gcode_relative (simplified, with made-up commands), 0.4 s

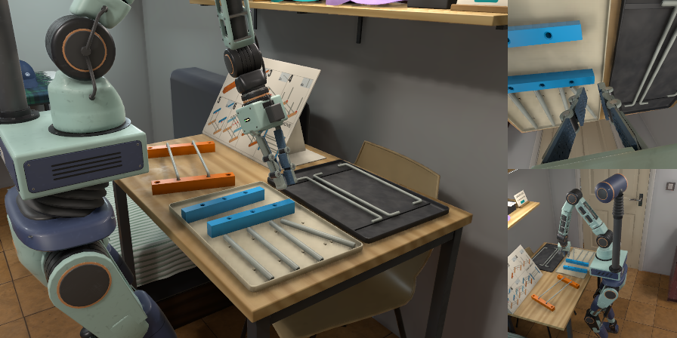R 411 -118 88, 14 -40 -91, 98 20 6, 24. Base. Camera -189 -873 498, 52 77 -37, 83 -56 0

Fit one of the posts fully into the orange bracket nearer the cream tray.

G91 G1 X-15.6 Y-82.4 Z-14.1 A-13.6 B-0.5 C5.6 S24.0
